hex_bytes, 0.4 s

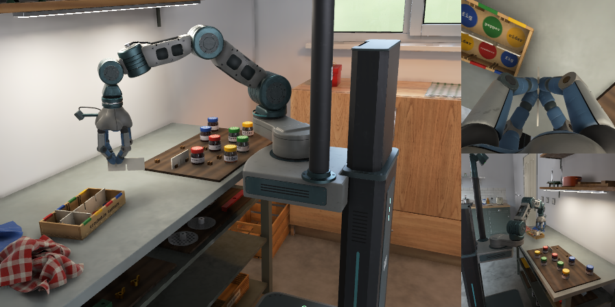R -361 467 1376, -5 100 -1, 61 3 79, 4, tips 0 -11 157, 12 0 157, 0 12 156, -12 0 156. Base. Camera 592, -1 32 95, 100 3 0

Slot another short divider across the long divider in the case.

76E3888C57FC833AC9FFF800800800800800800800800800800800800800800800
